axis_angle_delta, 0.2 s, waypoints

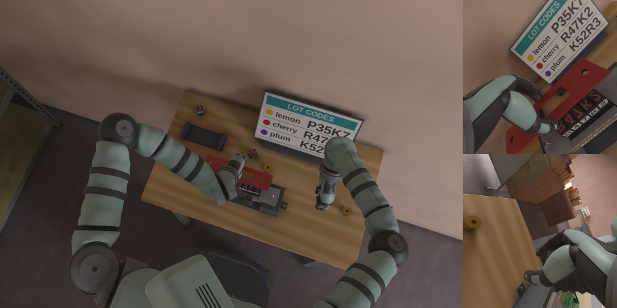R 416 -215 963, -9 23 -97, -96 -29 2, 19, tips 13 17 104, 13 62 105, 5 36 62. L 413 39 1001, 1 0 -100, -100 0 -1, 43, tips 13 -10 104, 21 -66 106, 6 -66 105. Base. Camera 101 -63 2256, 27 10 -96, 32 -95 -1

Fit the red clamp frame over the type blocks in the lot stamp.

right position: 0.6 -5.0 -0.8; rotation: -0.66 -0.29 0.69 8.2; thumb: 0.0 0.0 0.0; index: 0.0 0.0 0.0; middle: 0.0 0.0 0.0
left position: -2.3 -3.1 -0.6; rotation: -0.31 0.92 -0.24 0.2; gripper: 2.9; thumb: 0.1 -1.7 -0.2; index: -0.1 0.9 -0.1; middle: 0.0 0.8 -0.2
base: 0.0 0.0 0.0
